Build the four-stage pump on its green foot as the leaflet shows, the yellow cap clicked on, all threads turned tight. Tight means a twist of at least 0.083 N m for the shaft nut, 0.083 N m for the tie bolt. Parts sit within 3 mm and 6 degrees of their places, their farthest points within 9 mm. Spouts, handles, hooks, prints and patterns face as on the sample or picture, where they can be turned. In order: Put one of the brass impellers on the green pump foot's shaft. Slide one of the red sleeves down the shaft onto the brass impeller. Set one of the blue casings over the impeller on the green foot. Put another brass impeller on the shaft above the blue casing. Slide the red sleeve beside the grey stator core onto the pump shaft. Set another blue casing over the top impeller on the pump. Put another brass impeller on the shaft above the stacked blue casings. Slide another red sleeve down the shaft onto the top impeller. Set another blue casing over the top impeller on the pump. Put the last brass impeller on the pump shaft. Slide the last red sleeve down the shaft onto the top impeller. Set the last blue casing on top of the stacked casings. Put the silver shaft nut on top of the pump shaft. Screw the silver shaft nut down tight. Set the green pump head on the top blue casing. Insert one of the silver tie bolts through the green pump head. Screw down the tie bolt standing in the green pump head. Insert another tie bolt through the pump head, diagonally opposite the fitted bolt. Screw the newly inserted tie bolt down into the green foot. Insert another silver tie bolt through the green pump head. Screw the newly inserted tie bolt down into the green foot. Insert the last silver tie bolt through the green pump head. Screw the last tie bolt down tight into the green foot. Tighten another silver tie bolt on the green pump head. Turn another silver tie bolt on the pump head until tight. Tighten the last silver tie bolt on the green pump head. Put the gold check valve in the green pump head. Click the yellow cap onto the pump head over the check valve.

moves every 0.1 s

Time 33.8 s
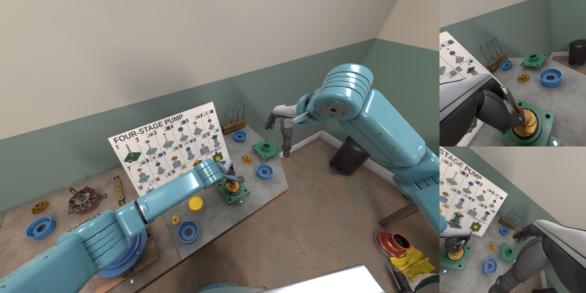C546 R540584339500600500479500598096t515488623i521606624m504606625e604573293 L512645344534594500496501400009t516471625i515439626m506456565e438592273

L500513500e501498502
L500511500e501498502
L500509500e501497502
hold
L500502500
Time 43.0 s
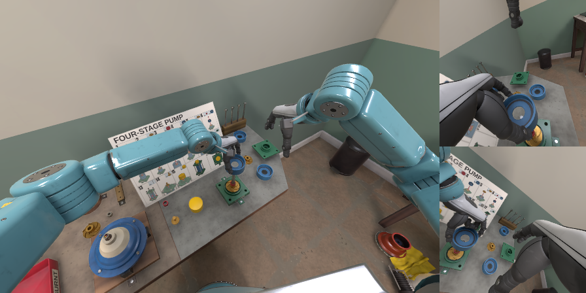C546 R540584339500600500479500598096t515488623i521606624m504606625e605573293 L512617344530594487461500408047t515496625i516413625m506455563e428569286

hold
hold
L500502500
L501504500
L501506500
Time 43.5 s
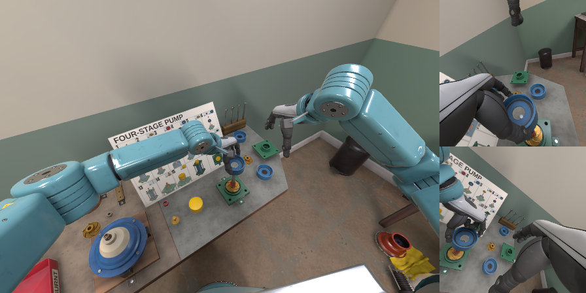C546 R540584339500600500479500598096t515488623i521606624m504606625e605573293 L512618344530594487462499407047t515496625i516413625m506455563e428570286

L500508500
L500512500
L500515500
L500519500
L500522500
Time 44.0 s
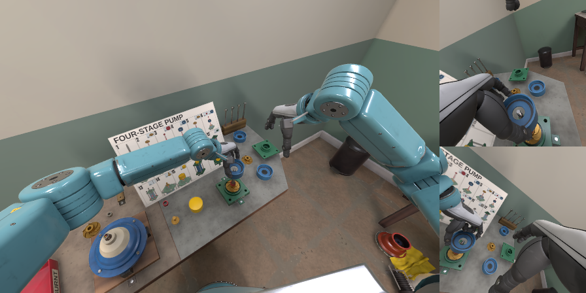C546 R540584339500600500479500598096t515488623i521606624m504606625e605573293 L512625344530594487462499407047t515496625i516413625m506455563e429573285

L500524500
L500525500
L500526500
L500525500
L500524500e509506498
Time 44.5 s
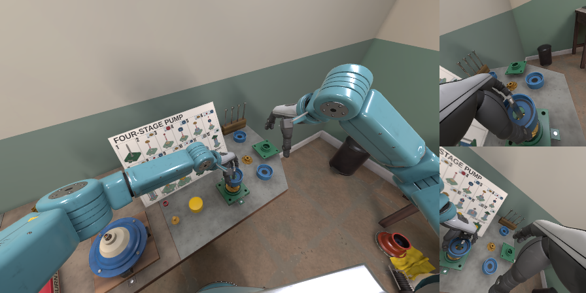C546 R540584339500600500479500598096t515488623i521606624m504606625e605573293 L512638344530594487462499408047t515496625i516413625m506455563e433579282

L500522500
L500520500
L500518500
L500515500
L500513500500500501500
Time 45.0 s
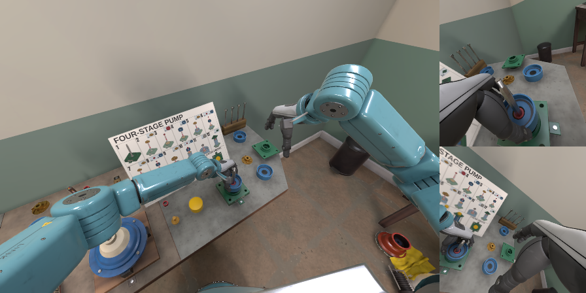C546 R540584339500600500479500598096t515488623i521606624m504606625e605573293 L512649344530594487462499408047t515496625i516413625m506455563e437582281

L500510500
L500508500
L499505500
hold
hold
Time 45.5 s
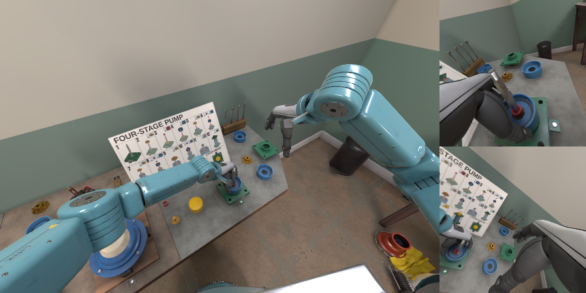C546 R540584339500600500479500598096t515488623i521606624m504606625e605573293 L512652344530595487462499408047t515496625i516413625m506455563e439583280

L500501500t500491500i500508500
Lt500501500i500501500
Li500499500
Lt500502500i500499500
Lt500502500i500498500
Lt500503500i500498500
Lt500506500i500492500m500501504
Lt500504500i500493500m500502507
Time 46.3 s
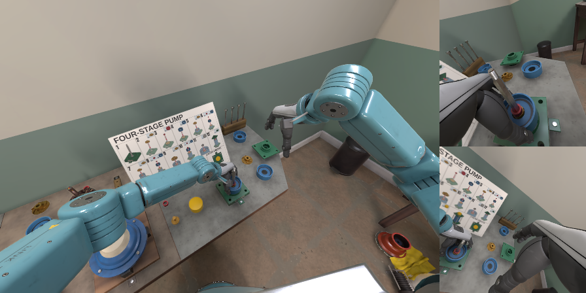C546 R540584339500600500479500598096t515488623i521606624m504606625e605573293 L512652344530595487462499408054t515501625i515408625m506456563e439583280

Lm500501509
hold
L498495501m500499505
L494487503
L486478505
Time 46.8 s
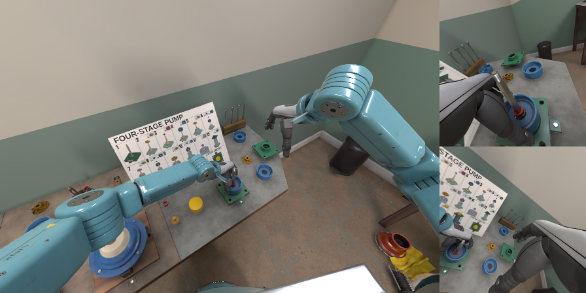C546 R540584339500600500479500598096t515488623i521606624m504606625e604573293 L511650345530595487462499408059t515503625i515403625m506456573e437582280

L478472506
L467474501t500495500i500506500m500500501
L456481493499501499500t500490500i500512500e451490495
L450487486t500489500i500512500e446491489
L448489484500501500500t500490500i500512500
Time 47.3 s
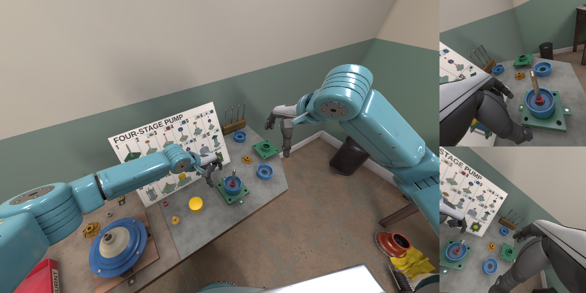C546 R540584339500600500479500598096t515488623i521606624m504606625e605573293 L492638343530594487462499408045t515495625i515413625m506456574e416577279

L448490483500502500500t500490500i500512500
L448490483t500490500i500512500
L448491483t500490500i500511500
L447492483499501500500t500491500i500505500
L447493483499502500500t500501500e463484474
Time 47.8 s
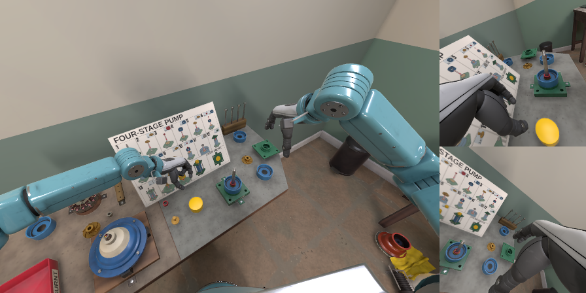C546 R540584339500600500479500598096t515488623i521606624m504606625e605573293 L465633334530594487460500408024t515481625i515429626m506456574e392572266

L448495483t500496499i500508499m500500498e467484473
L448498483t500497500i500501500m499500500
L447500483499501499500t500495499i500503499
L447503483t501490498i501507498m500500498
L447506483500502500500t500498500i500498500m501500500
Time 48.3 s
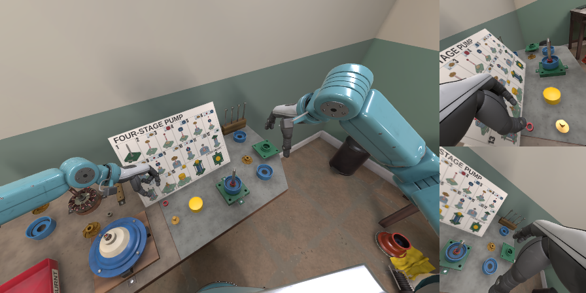C546 R540583339500600500479500598096t515488623i521606624m504606625e605573293 L437632324531594485458500409016t516476624i516433625m506456574e378566250

L448509484i499497501
L448512484t499503501m500500502
L449515483500501500500
L449517483
L450518484500502500500e497501487
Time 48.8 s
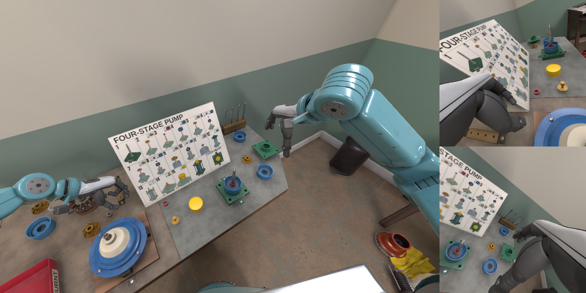C546 R540583339500600500479500598096t515488623i521606624m504606625e605573293 L410639315530594485456500410017t515476624i515430626m506457574e372566237

L450518484
L452517485
L455516485500501500500
L459514487
L464513488
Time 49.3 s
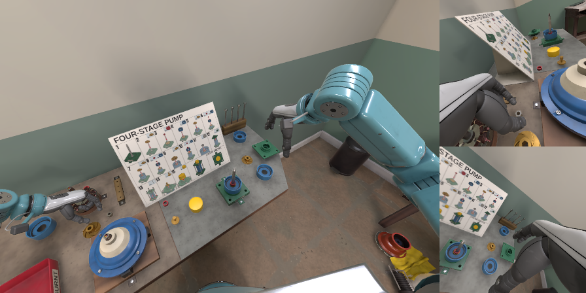C546 R540584339500600500479500598096t515488623i521606624m504606625e605573293 L386647307531594485455500411017t515476624i515430626m506457574e373569234

L471511491500501501500
L476509492
L484506495
L493503497
hold
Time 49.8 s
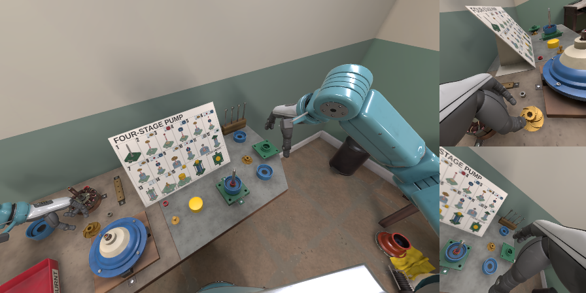C546 R540584339500600500479500598096t515488623i521606624m504606625e605573293 L375651303530594485454500411017t515476624i515430626m506457574e375572236

L500500500
hold
hold
L503505499
L505511498
L507515497
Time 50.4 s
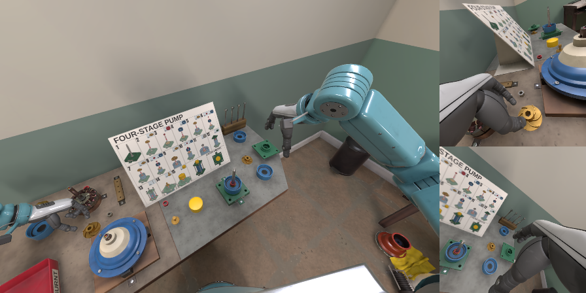C546 R540584339500600500479500598096t515488623i521606624m504606625e605573293 L376653303530594485454500411017t515476624i515430626m506457574e375573236

L507516496499500499500
L506514496
L505512497500500500500
L504509498
L503507498
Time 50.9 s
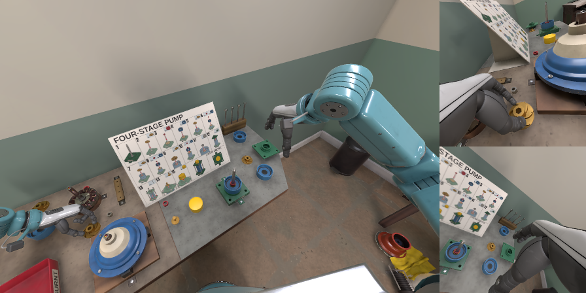C546 R540584339500600500479500598096t515488623i521606624m504606625e605573293 L379660301531594484454500411017t515476624i515430626m506457574e378577237

hold
hold
hold
Lt500495500i500506500
hold
Lt500495500i500506500
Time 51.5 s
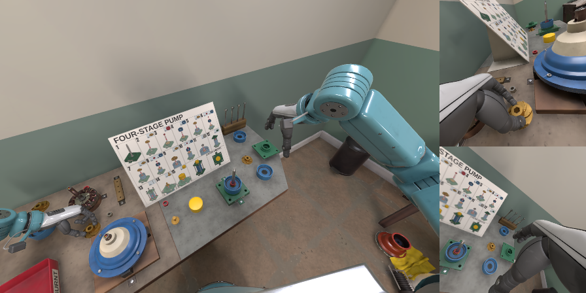C546 R540584339500600500479500598096t515488623i521606624m504606625e605573293 L379661301530594484454500411013t515473624i515434626m506457574e378578237

Lt500496500i501506500
Lt500496500i501506500
Lt500498499i501504499
Lt500492498i501509497m500500498
L500501500t501486496i502513495m500500497
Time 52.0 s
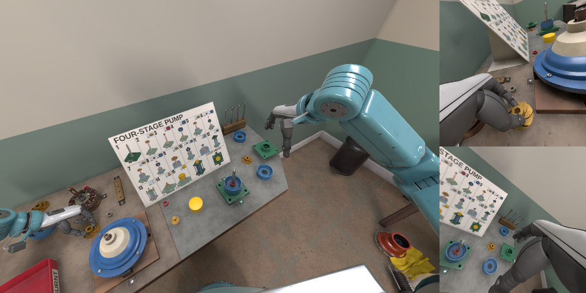C546 R540584339500600500479500598096t515488623i521606624m504606625e605573293 L379661301530594484454500411009t515472625i516438626m506456574e378578237

Lt501491498i501508498
Lt501493498i501505498m500500497
Li500505498m500500497
Lm500500497
Lm500500497
